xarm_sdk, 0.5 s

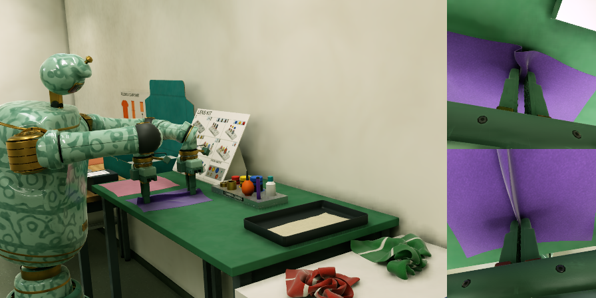R 342 128 866, 0 0 -100, 52 -85 0, 2. L 496 213 866, 1 0 -100, 53 -84 1, 9. Base. Camera 620 -1613 1336, 0 98 -17, 100 -1 -5
right.set_servo_cartesian([342.5, 128.0, 866.2, -179.8, 0.0, 31.5])
right.set_gripper_position(16)
left.set_servo_cartesian([496.2, 213.1, 866.2, 179.7, -0.3, 32.3])
left.set_gripper_position(73)
base.move(0.0, 0.0, 0.0)

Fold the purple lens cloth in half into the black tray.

right.set_servo_cartesian([343.1, 128.0, 884.8, -179.9, 0.1, 31.5])
right.set_gripper_position(0)
left.set_servo_cartesian([496.5, 213.1, 884.1, 179.7, -0.3, 32.4])
left.set_gripper_position(36)
base.move(-0.1, 0.0, 0.0)
